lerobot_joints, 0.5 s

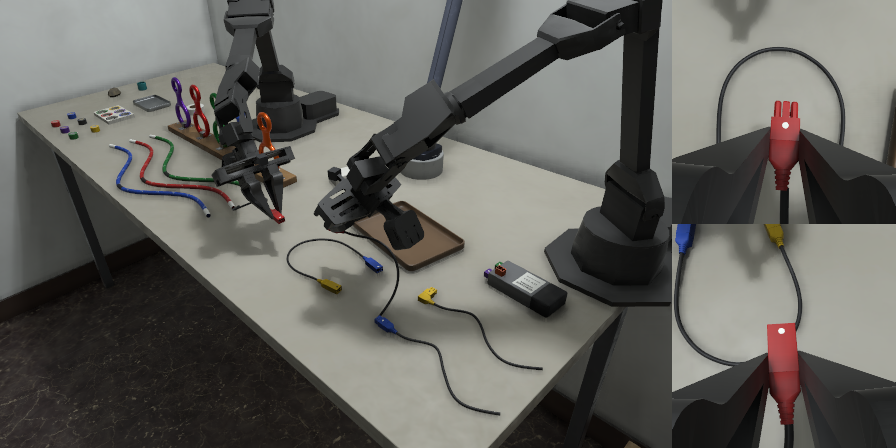R joints 46 34 77 32 43 124, 421 7 76, 7 59 -80, 99 -11 1, 13. L joints 34 13 107 38 46 103, 386 143 89, 2 -55 -83, -100 -6 1, 13. Camera 845 691 547, -54 -65 -54, -74 67 -6
{"right_j1.pos": 45.9, "right_j2.pos": 33.6, "right_j3.pos": 76.9, "right_j4.pos": 31.6, "right_j5.pos": 43.4, "right_j6.pos": 123.8, "right_grip.pos": 20, "left_j1.pos": 33.7, "left_j2.pos": 12.9, "left_j3.pos": 106.7, "left_j4.pos": 38.5, "left_j5.pos": 45.9, "left_j6.pos": 103.3, "left_grip.pos": 20}

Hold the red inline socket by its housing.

{"right_j1.pos": 41.0, "right_j2.pos": 43.3, "right_j3.pos": 64.4, "right_j4.pos": 32.0, "right_j5.pos": 46.3, "right_j6.pos": 122.1, "right_grip.pos": 13, "left_j1.pos": 43.0, "left_j2.pos": 2.6, "left_j3.pos": 120.8, "left_j4.pos": 41.2, "left_j5.pos": 42.5, "left_j6.pos": 99.7, "left_grip.pos": 13}
